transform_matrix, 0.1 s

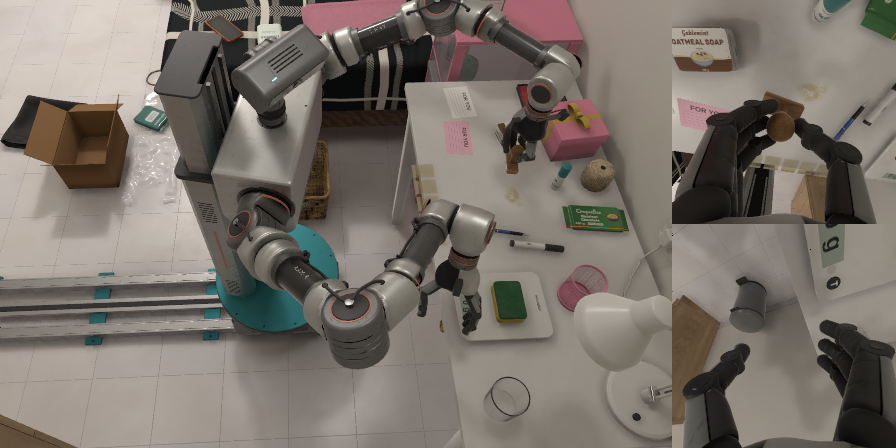R 498 -328 105, -4 -46 -89, 100 -9 0, 80, tips 0 -50 145, 23 48 146, 0 48 147, -23 48 146. L 654 150 127, 0 0 -100, 35 -94 0, 24, tips 0 19 144, 23 -15 145, 0 -23 147, -23 -15 145. Base. Camera 314 -808 1215, -7 52 -85, 99 16 2
right matrix: 0.081 0.996 -0.042 0.498 0.882 -0.091 -0.463 -0.328 -0.465 0.001 -0.885 0.105; gripper: 0.080; thumb: 0.000 -0.050 0.145; index: 0.023 0.048 0.146; middle: 0.000 0.048 0.147; ring: -0.023 0.048 0.146
left matrix: 0.937 0.349 0.000 0.654 0.349 -0.937 -0.002 0.150 -0.001 0.002 -1.000 0.127; gripper: 0.024; thumb: 0.000 0.019 0.144; index: 0.023 -0.015 0.145; middle: 0.000 -0.023 0.147; ring: -0.023 -0.015 0.145
base: 0.000 0.000 0.000

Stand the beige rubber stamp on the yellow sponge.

right matrix: 0.081 0.996 -0.041 0.498 0.882 -0.091 -0.463 -0.328 -0.465 0.001 -0.886 0.106; thumb: 0.000 -0.051 0.145; ring: -0.023 0.049 0.146
left matrix: 0.937 0.349 -0.001 0.654 0.349 -0.937 -0.001 0.148 -0.002 0.001 -1.000 0.129; gripper: 0.010; index: 0.023 -0.017 0.146; middle: 0.000 -0.016 0.145; ring: -0.023 -0.017 0.146
